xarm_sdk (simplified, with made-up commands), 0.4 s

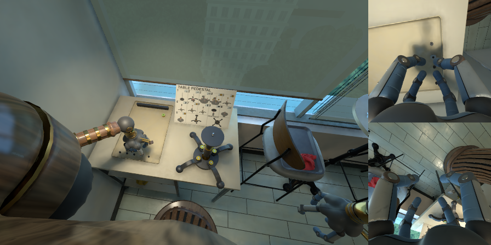R 303 -499 1129, 0 0 -100, 0 100 0, 80, tips 0 -50 179, 50 0 179, 0 50 179, -50 0 179. L 404 422 969, 0 0 -100, -69 -72 0, 34, tips 0 27 179, 27 0 179, 0 -27 179, -27 0 179. Base. Camera 98 22 1902, 52 17 -84, 31 -95 0
right.set_servo_cartesian([302.6, -498.9, 1128.9, 180.0, 0.0, 180.0])
right.set_gripper_position(346)
right.move_thumb(0.0, -49.6, 179.1)
right.move_index(49.5, 0.0, 179.1)
right.move_middle(0.0, 49.5, 179.1)
right.move_ring(-49.5, 0.0, 179.1)
left.set_servo_cartesian([404.3, 422.5, 968.5, 179.9, -0.3, -44.0])
left.set_gripper_position(146)
left.move_thumb(0.0, 26.6, 178.9)
left.move_index(27.2, 0.1, 179.0)
left.move_middle(-0.3, -26.6, 178.7)
left.move_ring(-27.1, -0.4, 179.3)
base.move(0.0, 0.0, 0.0)

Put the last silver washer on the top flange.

right.set_servo_cartesian([304.6, -499.0, 1128.2, 179.9, -0.1, 180.0])
right.move_index(49.6, 0.0, 179.2)
right.move_middle(0.0, 49.6, 179.2)
right.move_ring(-49.6, 0.0, 179.2)
left.set_servo_cartesian([391.3, 428.0, 936.2, 179.9, -0.2, -38.5])
left.set_gripper_position(144)
left.move_thumb(0.0, 26.5, 178.9)
left.move_index(27.1, 0.1, 179.1)
left.move_middle(-0.3, -26.3, 179.1)
left.move_ring(-26.9, -0.4, 179.3)
base.move(-0.1, 0.1, 0.0)
